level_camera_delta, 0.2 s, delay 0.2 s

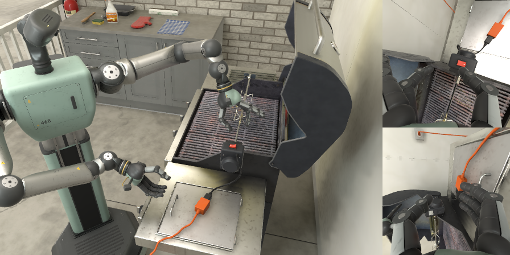R -112 912 827, 92 30 -24, -32 95 -5, 54, tips 0 -36 145, 23 35 147, 0 35 147, -23 35 147. L 181 752 990, 35 85 -40, -92 39 3, 51, tips 0 35 145, 23 -102 129, 0 -34 147, -23 -103 129. Camera 1056, 0 61 79, 100 1 0

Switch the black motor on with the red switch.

R500500500t500500500i500500500m500500501r500500500 L497487503500500500499t500500500i500500501m500500500r500500500
